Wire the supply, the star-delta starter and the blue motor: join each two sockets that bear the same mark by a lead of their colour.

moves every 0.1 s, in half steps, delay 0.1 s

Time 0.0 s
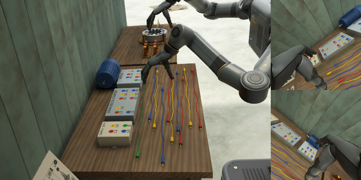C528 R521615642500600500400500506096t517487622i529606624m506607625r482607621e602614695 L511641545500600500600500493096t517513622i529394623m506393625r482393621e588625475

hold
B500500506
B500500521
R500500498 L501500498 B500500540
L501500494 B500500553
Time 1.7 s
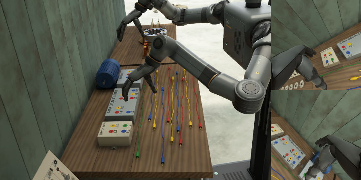C528 R482616613501600500401501488096t517487622i529606623m506607625r482607621e554614680 L489642515500600500599500511096t517513622i529394623m506393625r482393621e580625461

B501500489
B498500472
R507498504 L505496503 B499500453
L496500507 B500500443
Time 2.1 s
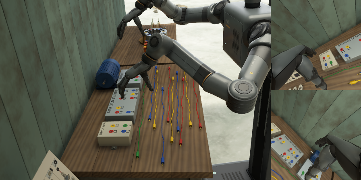C528 R485615620500600501400500494096t517487622i529606623m506607625r482607621e555614682 L486641522499600500600501506096t517513622i529394623m506393625r482393621e574625463

B500500443
B500500451
R503496497 B500500466
B500500485
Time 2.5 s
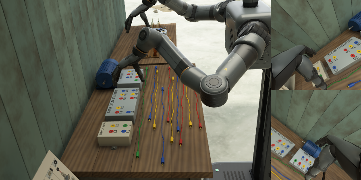C528 R493616645501600500401501510096t517487622i529606623m506607625r482607621e574614693 L478642548500600500599500490096t517513622i529394623m506393625r482393621e555625474

R501498494 L501500494
hold
hold
R500500500
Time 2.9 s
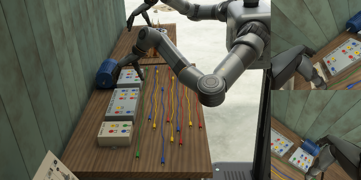C528 R494615645500600500401500511096t517487622i529606623m506607625r482607621e577614695 L478642549500600500599500489096t517513622i529394623m506393625r482393621e553625476

hold
hold
hold
hold
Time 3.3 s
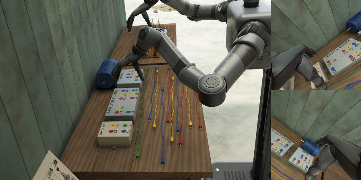C528 R494615645500600500401500511096t517487622i529606623m506607625r482607621e577614694 L478641549500600500599500489096t517513622i529394623m506393625r482393621e553625475

R500504500 L500504500
R500516500e500516500 L500516500e500516500
R500530500e500532500 L500530500e500532500
R500536500e498538500 L500536500e498538500
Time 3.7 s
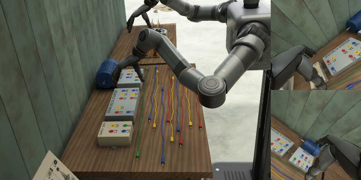C528 R494618645500600500401500511096t517487622i529606623m506607625r482607621e577615695 L478644549500600500599500489096t517513622i529394623m506393625r482393621e553627475

R500530500e500532500 L500530500e498532500
R500514500e500516500 L500514500
hold
hold
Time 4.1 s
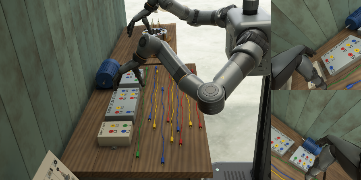C528 R494623646500600500401500511096t517487622i529606623m506607625r482607621e577622695 L478649549500600500599500489096t517513622i529394623m506393625r482393621e553633475

R502502500 L502502500
hold
hold
Lm500504500
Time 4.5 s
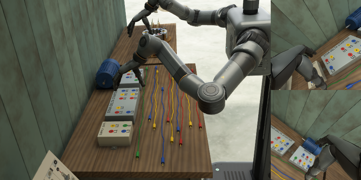C528 R494623645500600500401500511096t517487622i529606623m506607625r482607621e577622695 L478649549500600500599500489096t517513622i529394623m506393625r482393621e553633475

Lm500524498r501516502
Lm500550481r504543493
Li500501500m500555457r505562466
Lm500535457r503548449
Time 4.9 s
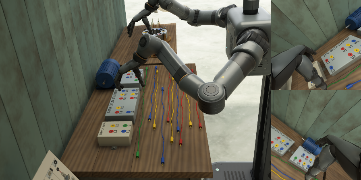C528 R494623646500600500401500511096t517487622i529606623m506607625r482607621e577622695 L478649549500600500599500489078t517513622i529394624m506443606r486437613e553633475

Lm500514473r501523458
Lm500503492
Lm500502495r500501493
Lr500500495
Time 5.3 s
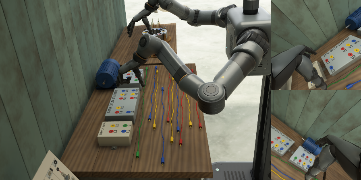C528 R494623645500600500401500511096t517487622i529606623m506607625r482607621e577622695 L478649549500600500599500489071t517513622i529395624m506456579r487460571e553633475

Rm500496500
Rm500476498r501485501
Rm500450481r504457493
Ri500499500m500444457r505438466
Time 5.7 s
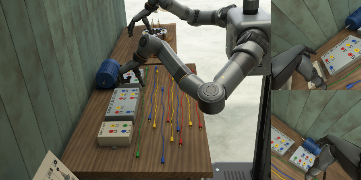C528 R494623645500600500401500511095t517487622i529606623m506592624r483598622e577621695 L478649549500600500599500489071t517513622i529395624m506457575r487460567e553633475

Rm500464457r503451449
Rm500486473r501477457
Rm500497491
Rm500499495r500499493
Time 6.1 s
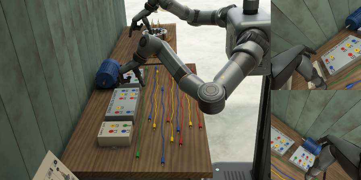C528 R494623645500600500401500511071t517487622i529605624m506544579r487540572e577622695 L478649549500600500599500489071t517513622i529395624m506457575r487460567e553633475

Rt500501500i500496501m500500496r500500496 Lt500498500i499504501
R501500504504500499500t500507502i499488502 L502500501496500501500t500493502i499512502
R502500510508502500500t500512502i499484499 L502500501492498502500t500488502i499516499
R506500519513504501500t500514501i499487496 L505500505486496503500t500486501i499513496
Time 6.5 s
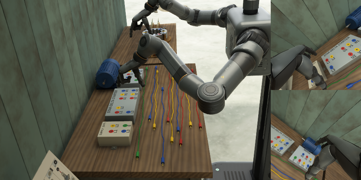C528 R494623646501600502401501511064t517490623i528597625m506544575r487540567e577621695 L479649549499600498599501489063t517509623i528403625m506457575r487460567e552633476

R511500528519506502500i499489490 L510500506481494505500i499511490
R513500540523506503500t500506500i499489486 L514498509477494507500t500495499i499511486
R518500549525506502500i499489489 L519500510477494507500t500497496i499511489
R521510563525506500500t500501496i499490494 L521506510477494505500t500493491i499510494
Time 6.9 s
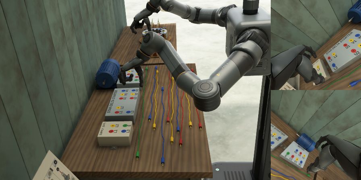C528 R497623654499599517401497515041t517504625i527579613m506544575r487540567e580619697 L481649549495598483600504493041t517497624i527421613m506457575r487460567e549631478

R524524575525506500500t500506492i499490498 L523514509475494506500t500489484i499510498
R525542582525506502500t500512484i499494499 L526524513475494506500t500490486i499506499
R527558588525506502500t500510486i499495500 L528534514475494506500t500491492i499505500
R528578592527506500500t500509491 L527544512475494506500t500490498i500504500
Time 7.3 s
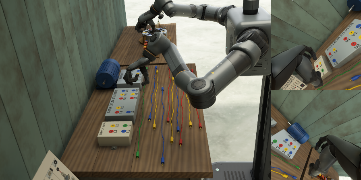C528 R502630671500593536402492519027t517513613i526569609m506544575r487540567e591616702 L486653551492593465600508497024t517485609i526431609m506457575r487460567e545631483

R529596590527506500500t500509497i500498500e580484516 L527554512477494505500t500490500i500501500
R525612582525506502500t500506500e570492510 L527564508477494505500t501495499i500505498m500500498r500500499
R522626577525506502500t500504500e550510505 L524572507475494506500t500503500i500501500m500500499r500499500e490518529
R520632569525506502500t500503500e531532499 L521576511477494505500t500499500e475484533
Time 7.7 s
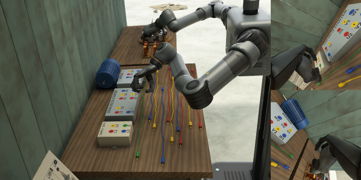C528 R509655693501583555403487522017t517522608i526566609m506544575r487540567e611615706 L493668553489583446599513500013t518476607i526436608m506457574r487460566e543636490

R518632559525506500500t500504500e515552494 L517574512477494505500t499497500m500500501e456440539
R515620546525506500500t500502499i500496499m500500499r500500499e504562489 L514566507477492505500t500496500e447418553
R513602536525506502500i500499500m500500499r500501500e497564486 L510558506477492505500t501494498i500506498m500499500r500501499e450422569
R508582525523506503500t500501500i500501500m500500499e492558485 L507548503479494505500t502486494i499514493m500500497r500500497e465444570
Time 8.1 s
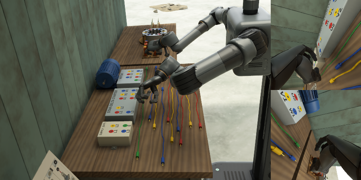C528 R512679704504573568404483523013t517525608i526565608m506544575r487540567e613624705 L495681555488573433598518502011t517474608i526435609m506457575r487459567e535626498

R505564511519504502500m500500501 L504538501482496504500t500499500i500499500m500499500r500501500e477464561
R500544502513502501500m500500501 L504526499490496502500m500500501r500500501e487478542
R500526498r500499500 L501514498496498501500t499507503e494488520
R500510498 L501506498e498496509
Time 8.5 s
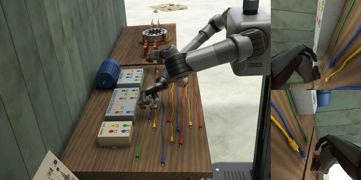C528 R513692707505564576405479524013t517526608i526567609m506544575r487541567e611635701 L496688554488564424598521503007t518470607i525437608m506456575r487460566e529617512

L502502500e499498504
R500500500
R500500502 L500500502
hold
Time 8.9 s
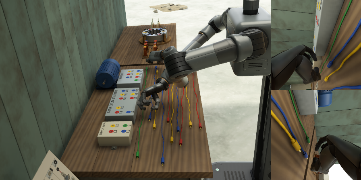C528 R513692706505564576405479523013t517526608i526567609m506544575r487540567e611636701 L496688554488564424598521503010t517472607i526435609m506456575r487460567e529616513

R502500500500502500500 L500502500
R502504500 L500506500e498496509
R500510502502502501500 L500514500500498500500e497496515
R500516502 L500522502500496500500e498500517
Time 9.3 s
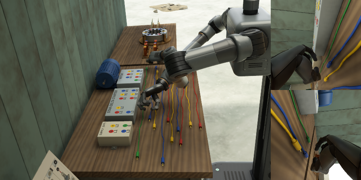C528 R513693707505564576405479524013t517526608i526567609m506544575r487540567e611636701 L496689554488564424598521503010t517472607i526435609m506456575r487460567e529615514

R500522502500502500500 L500530502e497500523
R500528502 L500534502e497498530
R500528502500502500500 L500536502e499502521
R502526500 L502534500e501514514
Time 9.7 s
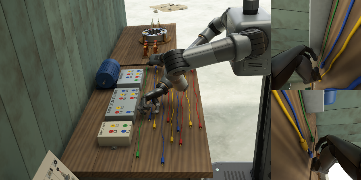C528 R513699707507564577406479526013t517526608i526567609m506544575r487540567e610640699 L496697555490564424598521504010t517472607i526435609m506456575r487460567e528616520

R500522498 L502528500
R500516500 L500522500
R502510500 L500512500
hold
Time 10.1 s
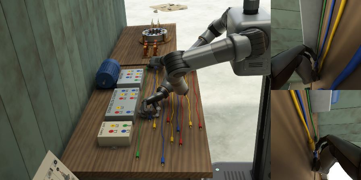C528 R513702707507564577406478526012t516527607i526567609m506544575r487540567e609642698 L496701555489564424598521505009t516472607i526435608m506456575r487460567e528618521

hold
R500502500t502500501i500499500 L500504498t502499501i500501501
R500498500t502504501i500495500 L500500498500500498500t501496501i499504501
hold
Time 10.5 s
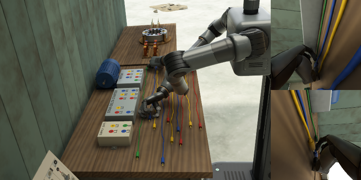C528 R513702707507564577406479526011t516528607i526566609m506544575r487540567e609642698 L497701555490564424598521505009t516471607i526435609m506456575r487460567e528618521

Ri500495500 L500500498i499505500
Ri499495500 Li499506500
R498500499t500501500i499495500 Lt501498500i499506500
Rt500501500i500495500 Lt501497500i499506500
